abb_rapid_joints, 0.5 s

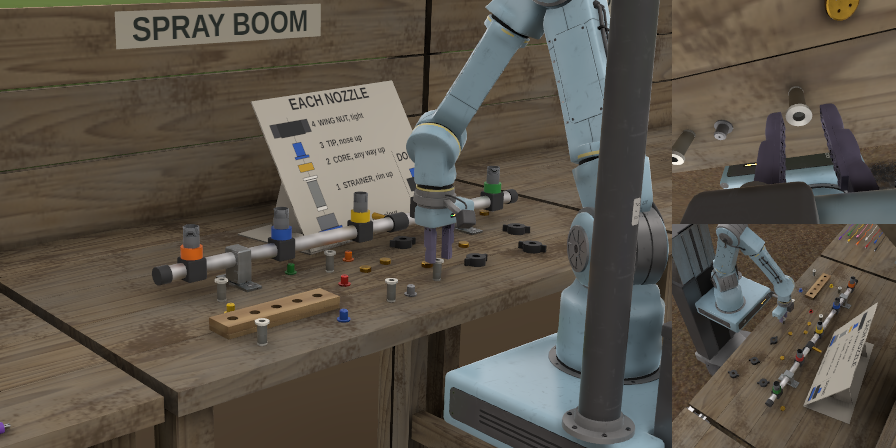R joints 28 23 37 134 -37 35 22, 406 15 867, 0 0 -100, 1 -100 0, 28. Torso joints 450. Base. Camera -745 1193 1375, 74 -62 -27, -64 -77 1
MoveAbsJ [28.4,22.8,37.1,134.5,-37.2,35.1,21.8], vmax, fine, tool0;
g_MoveTo 27.6;
Set_torso [449.7];
Set_base [0.0,0.0,0.0];

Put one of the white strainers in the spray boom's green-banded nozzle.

MoveAbsJ [28.2,23.3,36.5,134.6,-37.6,34.5,22.2], vmax, fine, tool0;
g_MoveTo 15.6;
Set_base [0.0,0.1,0.0];
